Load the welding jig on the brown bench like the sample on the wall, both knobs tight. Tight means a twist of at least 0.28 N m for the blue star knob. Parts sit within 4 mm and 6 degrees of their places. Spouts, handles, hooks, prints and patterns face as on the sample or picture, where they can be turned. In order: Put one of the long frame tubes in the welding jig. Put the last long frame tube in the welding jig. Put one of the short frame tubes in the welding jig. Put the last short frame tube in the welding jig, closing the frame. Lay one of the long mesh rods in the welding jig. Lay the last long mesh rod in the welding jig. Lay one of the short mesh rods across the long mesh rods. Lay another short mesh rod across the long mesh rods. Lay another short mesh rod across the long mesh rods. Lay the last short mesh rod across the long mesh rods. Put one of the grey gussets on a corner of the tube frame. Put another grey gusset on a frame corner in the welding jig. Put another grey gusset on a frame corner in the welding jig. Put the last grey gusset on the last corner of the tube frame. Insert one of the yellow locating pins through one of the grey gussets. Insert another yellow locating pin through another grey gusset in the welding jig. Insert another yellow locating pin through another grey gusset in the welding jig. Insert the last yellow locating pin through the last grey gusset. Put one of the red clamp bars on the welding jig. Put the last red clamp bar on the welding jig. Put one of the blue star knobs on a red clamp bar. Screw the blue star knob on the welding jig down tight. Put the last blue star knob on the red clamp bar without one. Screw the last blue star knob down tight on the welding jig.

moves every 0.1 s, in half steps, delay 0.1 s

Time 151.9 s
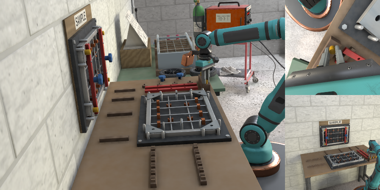C521 R572656703500600500428500430018

R503424500
R501408501
R500406494
R497420466
R493442429
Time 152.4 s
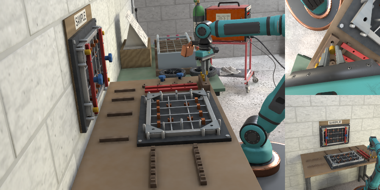C521 R572642703499600500428500430018

R491466403
R490484393
R489494391
R489498391
R489500391
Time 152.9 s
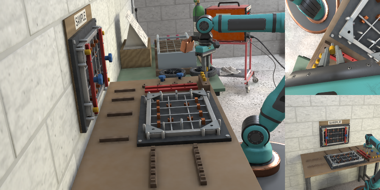C521 R570634685500600501428501430018

R489500391
R487500390
R487500390
R488500386
R488500383
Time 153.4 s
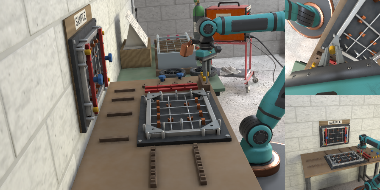C521 R568634663500600501428501430018

R486500377
R485502369
R484502362
R484500353
R484500350
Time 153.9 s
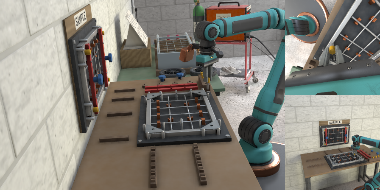C521 R565634638499600501428500430018

R484500347
R484500347
R485502346
R487502347
R487502347
